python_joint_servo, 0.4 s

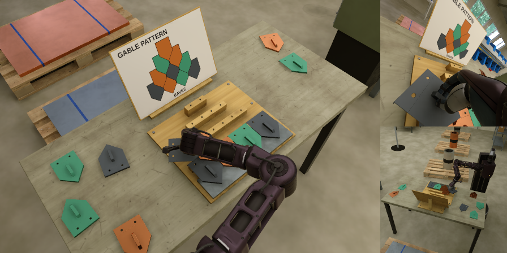R joints 58 103 -71 110 56 -61 75, 366 -528 108, 1 2 -100, 61 -79 -1, 7, tips 12 29 104, 19 49 105, 5 49 105, -8 36 47, -18 35 43. Torso joints 626. Base. Camera -1 -63 1055, 35 -47 -81, -81 -58 -2
arm.servo_j([1.015, 1.794, -1.237, 1.928, 0.979, -1.066, 1.307])
arm.gripper.move(0.007)
arm.move_thumb(0.012, 0.029, 0.104)
arm.move_index(0.019, 0.049, 0.105)
arm.move_middle(0.005, 0.049, 0.105)
arm.move_ring(-0.008, 0.036, 0.047)
arm.move_little(-0.018, 0.035, 0.043)
torso.move(0.626)
base.move(0.000, 0.000, 0.000)

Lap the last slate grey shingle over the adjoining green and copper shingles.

arm.servo_j([0.991, 1.718, -1.211, 1.528, 1.003, -1.269, 1.565])
arm.gripper.move(0.000)
arm.move_thumb(0.013, 0.044, 0.099)
arm.move_index(0.019, 0.041, 0.102)
arm.move_middle(0.005, 0.041, 0.102)
